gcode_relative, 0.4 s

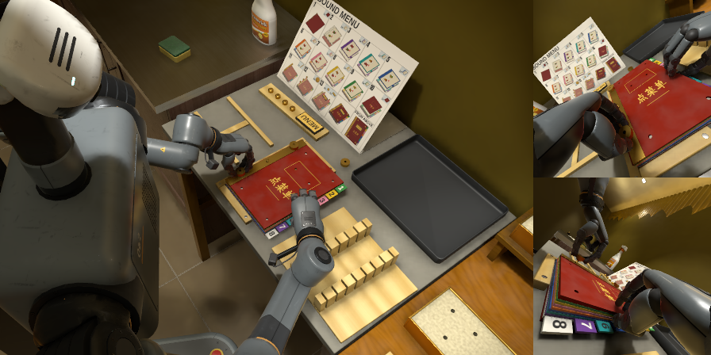R 425 261 41, 7 64 -77, 8 76 64, 12, tips 17 33 124, 25 61 125, 6 61 124, -14 61 121. L 287 390 64, 4 -4 -100, -89 -45 -1, 17, tips 16 -29 124, 25 -64 125, 6 -61 124, -14 -43 57. Base. Camera 261 -396 1042, 8 61 -79, 99 -13 -1

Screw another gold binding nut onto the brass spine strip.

T1 G91 G1 X0.0 Y0.0 Z0.0 A0.0 B0.0 C0.0 S9.9
T2 G91 G1 X-0.2 Y0.5 Z-2.6 A0.0 B0.0 C0.0 S1.1
